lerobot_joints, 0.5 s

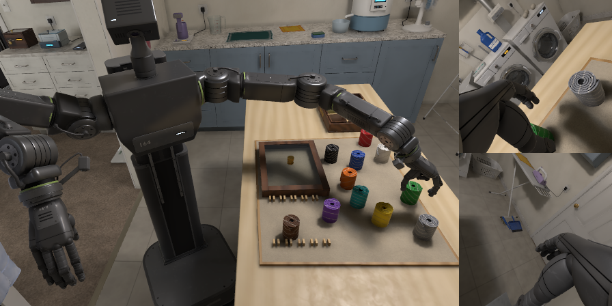R joints -23 128 28 118 91 -49 55, 503 -265 270, 0 0 -100, 100 0 0, 81, tips 13 -10 103, 18 89 104, 3 90 105, -11 90 102, -24 88 86. L joints 79 65 -84 58 61 -57 50, 584 604 96, 0 0 -100, -68 -74 0, 58, tips 12 -4 105, 20 -74 105, 6 -75 105, -8 -34 55, -18 -33 50. Torso joints 732. Base. Camera 936 -126 723, -75 32 -59, 43 90 -7
{"right_j1.pos": -22.6, "right_j2.pos": 128.3, "right_j3.pos": 27.9, "right_j4.pos": 117.7, "right_j5.pos": 90.8, "right_j6.pos": -49.0, "right_j7.pos": 55.4, "right_grip.pos": 100, "right_thumb_x.pos": 12.5, "right_thumb_y.pos": -10.4, "right_thumb_z.pos": 103.3, "right_index_x.pos": 17.7, "right_index_y.pos": 89.0, "right_index_z.pos": 104.3, "right_middle_x.pos": 3.3, "right_middle_y.pos": 89.6, "right_middle_z.pos": 105.3, "right_ring_x.pos": -10.5, "right_ring_y.pos": 89.9, "right_ring_z.pos": 102.2, "right_little_x.pos": -23.7, "right_little_y.pos": 87.8, "right_little_z.pos": 85.8, "left_j1.pos": 78.7, "left_j2.pos": 64.7, "left_j3.pos": -84.3, "left_j4.pos": 57.5, "left_j5.pos": 60.7, "left_j6.pos": -56.9, "left_j7.pos": 49.9, "left_grip.pos": 71, "left_thumb_x.pos": 12.2, "left_thumb_y.pos": -4.3, "left_thumb_z.pos": 104.6, "left_index_x.pos": 20.2, "left_index_y.pos": -74.1, "left_index_z.pos": 105.2, "left_middle_x.pos": 5.6, "left_middle_y.pos": -74.9, "left_middle_z.pos": 105.3, "left_ring_x.pos": -7.9, "left_ring_y.pos": -33.5, "left_ring_z.pos": 55.4, "left_little_x.pos": -17.8, "left_little_y.pos": -33.1, "left_little_z.pos": 49.8, "t1.pos": 732.3, "forward.pos": 0.0, "left.pos": 0.0, "turn_left.pos": 0.0}

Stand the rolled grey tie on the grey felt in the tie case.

{"right_j1.pos": -22.7, "right_j2.pos": 128.3, "right_j3.pos": 27.9, "right_j4.pos": 117.6, "right_j5.pos": 90.8, "right_j6.pos": -49.0, "right_j7.pos": 55.3, "right_grip.pos": 100, "right_thumb_x.pos": 12.5, "right_thumb_y.pos": -10.3, "right_thumb_z.pos": 103.3, "right_index_x.pos": 17.8, "right_index_y.pos": 89.0, "right_index_z.pos": 104.3, "right_middle_x.pos": 3.3, "right_middle_y.pos": 89.6, "right_middle_z.pos": 105.3, "right_ring_x.pos": -10.6, "right_ring_y.pos": 89.9, "right_ring_z.pos": 102.2, "right_little_x.pos": -23.7, "right_little_y.pos": 87.8, "right_little_z.pos": 85.8, "left_j1.pos": 81.5, "left_j2.pos": 54.0, "left_j3.pos": -82.4, "left_j4.pos": 45.0, "left_j5.pos": 62.1, "left_j6.pos": -57.6, "left_j7.pos": 42.1, "left_grip.pos": 72, "left_thumb_x.pos": 12.2, "left_thumb_y.pos": -4.2, "left_thumb_z.pos": 104.6, "left_index_x.pos": 20.1, "left_index_y.pos": -74.0, "left_index_z.pos": 105.1, "left_middle_x.pos": 5.5, "left_middle_y.pos": -74.5, "left_middle_z.pos": 105.4, "left_ring_x.pos": -7.9, "left_ring_y.pos": -33.6, "left_ring_z.pos": 55.5, "left_little_x.pos": -17.4, "left_little_y.pos": -33.2, "left_little_z.pos": 49.2, "t1.pos": 732.3, "forward.pos": 0.0, "left.pos": -0.1, "turn_left.pos": 0.0}
